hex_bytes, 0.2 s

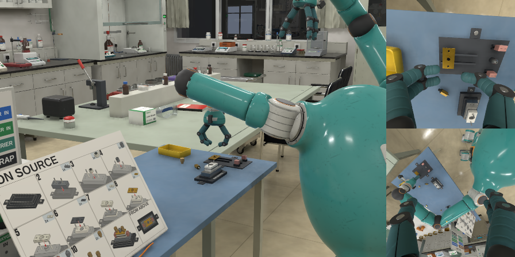R 342 60 1516, -23 97 -11, 48 1 -88, 126, tips 0 -75 146, 12 74 147, -12 74 147. L 79 503 1715, 0 100 -1, 86 -1 -50, 35, tips 0 26 129, 12 -26 130, -12 -26 130. Base. Camera 567, 0 24 97, 100 1 0

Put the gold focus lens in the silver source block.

80080080080080080000080080080080080080080080080085D7D087E800800800B93800800800800800800800800800800800800
